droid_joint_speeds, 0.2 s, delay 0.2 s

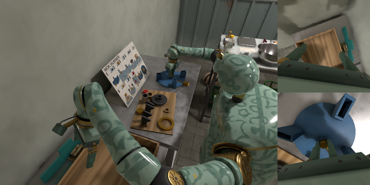R joints 94 78 -81 90 -127 111 -1, 469 -512 50, 0 1 -100, -41 -91 -1, 24. L joints 148 45 -117 79 146 -129 129, 551 388 308, 17 29 -94, 84 -54 -2, 110. Torso joints 259. Base. Camera 246 588 815, 32 -69 -65, -92 -40 -3

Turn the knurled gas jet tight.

[0.00, 0.00, 0.00, 0.00, 0.00, 0.01, 0.00, 0.84, 0.00, 0.00, 0.00, 0.00, 0.00, 0.00, 0.00, 0.00, 0.000, 0.000, 0.000, 0.00]
